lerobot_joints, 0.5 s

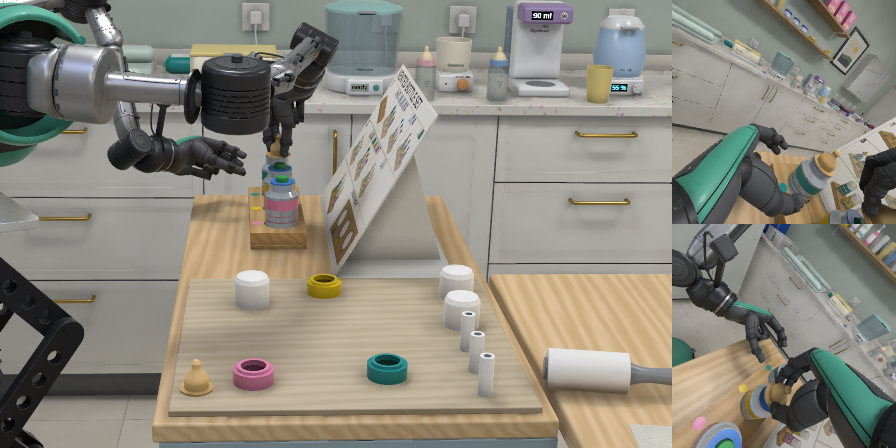R joints 89 47 -83 88 112 -65 -44, 519 -117 146, 0 0 -100, 17 99 0, 23, tips 16 26 124, 24 64 125, 6 64 125, -10 42 56, -22 42 51. L joints 109 4 -137 113 -155 92 38, 504 -5 89, 80 -48 -36, -51 -86 -1, 66, tips 15 -6 124, 24 -87 126, 6 -87 125, -10 -40 66, -22 -39 60. Torso joints 313. Base. Camera -542 -1703 642, 57 76 -32, 80 -59 2
{"right_j1.pos": 89.1, "right_j2.pos": 46.9, "right_j3.pos": -83.0, "right_j4.pos": 87.9, "right_j5.pos": 111.8, "right_j6.pos": -65.4, "right_j7.pos": -44.3, "right_grip.pos": 24, "right_thumb_x.pos": 15.9, "right_thumb_y.pos": 26.1, "right_thumb_z.pos": 124.3, "right_index_x.pos": 24.0, "right_index_y.pos": 64.3, "right_index_z.pos": 125.4, "right_middle_x.pos": 6.1, "right_middle_y.pos": 64.0, "right_middle_z.pos": 124.7, "right_ring_x.pos": -10.1, "right_ring_y.pos": 42.2, "right_ring_z.pos": 56.2, "right_little_x.pos": -21.8, "right_little_y.pos": 41.5, "right_little_z.pos": 50.7, "left_j1.pos": 108.6, "left_j2.pos": 3.7, "left_j3.pos": -137.2, "left_j4.pos": 113.5, "left_j5.pos": -155.4, "left_j6.pos": 92.1, "left_j7.pos": 38.4, "left_grip.pos": 69, "left_thumb_x.pos": 15.0, "left_thumb_y.pos": -6.3, "left_thumb_z.pos": 124.4, "left_index_x.pos": 23.6, "left_index_y.pos": -86.9, "left_index_z.pos": 125.6, "left_middle_x.pos": 5.8, "left_middle_y.pos": -87.5, "left_middle_z.pos": 125.1, "left_ring_x.pos": -10.0, "left_ring_y.pos": -40.2, "left_ring_z.pos": 66.3, "left_little_x.pos": -21.7, "left_little_y.pos": -39.3, "left_little_z.pos": 59.7, "t1.pos": 312.7, "forward.pos": 0.0, "left.pos": 0.0, "turn_left.pos": 0.0}

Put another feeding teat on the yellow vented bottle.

{"right_j1.pos": 88.0, "right_j2.pos": 46.9, "right_j3.pos": -83.2, "right_j4.pos": 87.7, "right_j5.pos": 111.4, "right_j6.pos": -64.6, "right_j7.pos": -45.0, "right_grip.pos": 9, "right_thumb_x.pos": 17.3, "right_thumb_y.pos": 37.1, "right_thumb_z.pos": 122.0, "right_index_x.pos": 22.9, "right_index_y.pos": 57.4, "right_index_z.pos": 123.5, "right_middle_x.pos": 6.0, "right_middle_y.pos": 60.3, "right_middle_z.pos": 123.4, "right_ring_x.pos": -10.6, "right_ring_y.pos": 41.7, "right_ring_z.pos": 56.8, "right_little_x.pos": -21.4, "right_little_y.pos": 41.5, "right_little_z.pos": 50.7, "left_j1.pos": 108.6, "left_j2.pos": 3.7, "left_j3.pos": -137.2, "left_j4.pos": 113.4, "left_j5.pos": -155.4, "left_j6.pos": 92.1, "left_j7.pos": 38.4, "left_grip.pos": 69, "left_thumb_x.pos": 15.2, "left_thumb_y.pos": -6.0, "left_thumb_z.pos": 124.4, "left_index_x.pos": 23.6, "left_index_y.pos": -87.1, "left_index_z.pos": 125.6, "left_middle_x.pos": 5.8, "left_middle_y.pos": -87.7, "left_middle_z.pos": 125.1, "left_ring_x.pos": -10.1, "left_ring_y.pos": -40.2, "left_ring_z.pos": 65.8, "left_little_x.pos": -21.4, "left_little_y.pos": -39.3, "left_little_z.pos": 59.3, "t1.pos": 312.7, "forward.pos": -0.1, "left.pos": 0.0, "turn_left.pos": 0.0}
